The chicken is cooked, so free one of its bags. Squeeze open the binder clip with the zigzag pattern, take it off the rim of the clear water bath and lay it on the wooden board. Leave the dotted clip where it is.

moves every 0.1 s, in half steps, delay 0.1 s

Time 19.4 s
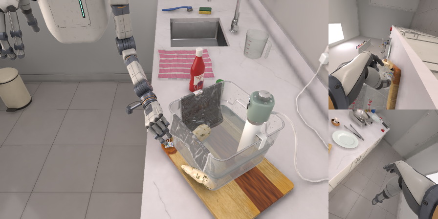C543 R426561374501600500506500400096t515488623i521606624m504606625r487607622l472604602e366539421 L503669390563560451524545586032t515486625i515421625m507457574r490460566l478461560e459633496

L496496519
L491494521
L482484525
L472472529e494492542
L465458533e500488550
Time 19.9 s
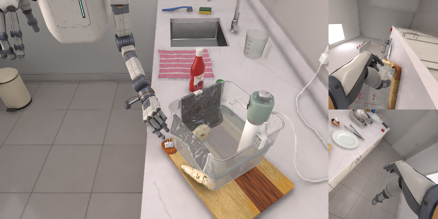C543 R426561374501600500506500400096t515488623i521606624m504606625r487607622l472604602e366539421 L500666396563560451524545586032t515486625i515421625m507457574r490460566l478461560e458632502

L463446534e508486553
L466442528e517486545
L474448522e518488534
L483462514e515490521
L489476509e512494511
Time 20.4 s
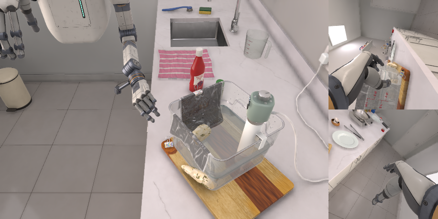C543 R426561374501600500506500400096t515488623i521606624m504606625r487607622l472604602e366539421 L491653404563561451524545586032t515486625i515421625m507457574r490460566l478461560e460629514

Le508498506
L498498501
hold
hold
hold
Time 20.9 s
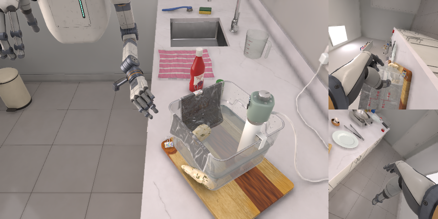C543 R426561374501600500505500400096t515488623i521606624m504606625r487607622l472604602e366539421 L490651405563561451524544586032t515486625i515421625m507457574r490460566l478461560e462628516

hold
hold
hold
hold
hold
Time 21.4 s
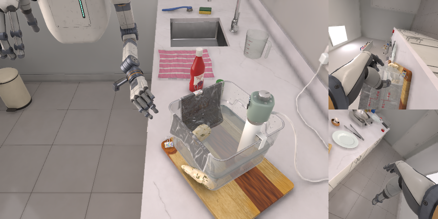C543 R426561374501600500506500400096t515488623i521606624m504606625r487607622l472604602e366539421 L490651405563561451524544586032t515486625i515421625m507457574r490460566l478461560e462628516

done
